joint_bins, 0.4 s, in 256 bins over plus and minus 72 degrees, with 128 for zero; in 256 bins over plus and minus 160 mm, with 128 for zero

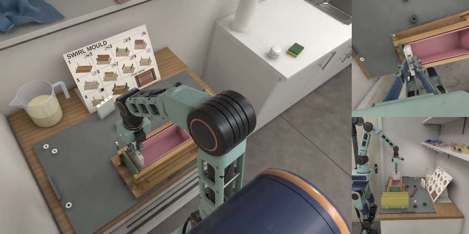R joints 11 12 15 122 -3 46 6, 411 20 191, 0 1 -100, 0 -100 -1, 15. Torso joints 447. Base. Camera -1 222 1052, 42 -39 -82, -60 -80 8

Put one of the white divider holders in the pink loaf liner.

126 136 127 131 125 117 131 2 128 128 128 128
